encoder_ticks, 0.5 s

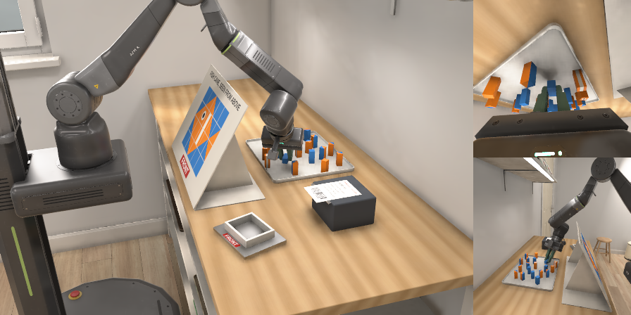R joints 18 56 76 46 50 -108, 621 -98 41, 28 48 -83, -86 51 0, 15. Torso joints 478. Base. Camera 163 -1298 650, 23 87 -43, 96 -27 -3
2248,2687,2908,2566,2613,825,15,478,0,0,2048

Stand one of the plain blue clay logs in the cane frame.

2276,2589,2959,2275,2596,1133,12,478,0,0,2048
